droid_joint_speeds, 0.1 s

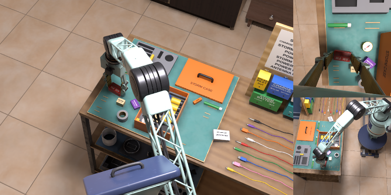R joints -31 49 78 0 53 54, 821 478 857, 0 0 -100, -39 -92 0, 78. Torso joints 20. Base. Camera -346 174 2612, 54 6 -84, 18 -98 4

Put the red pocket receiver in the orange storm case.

[0.00, 0.00, 0.00, 0.00, 0.00, 0.00, 0.63, 0.000, 0.000, 0.000, 0.00]
